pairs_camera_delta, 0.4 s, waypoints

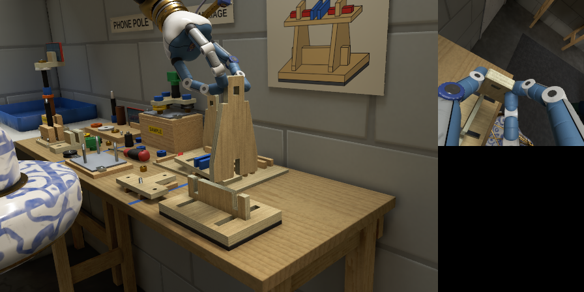R 4 -98 628, 53 77 -36, -74 21 -64, 23, tips 0 -43 153, 8 4 144, -6 3 143. Base. Camera 331, -5 -96 -27

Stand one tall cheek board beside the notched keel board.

position x=+0 y=+11 z=+1 rotation rx=+0.1 ry=+0.4 rz=+0.4 grip=-15 thumb thumb_x=+0 thumb_y=+9 thumb_z=-1 index index_x=-4 index_y=-4 index_z=-3 middle middle_x=+6 middle_y=-7 middle_z=-5
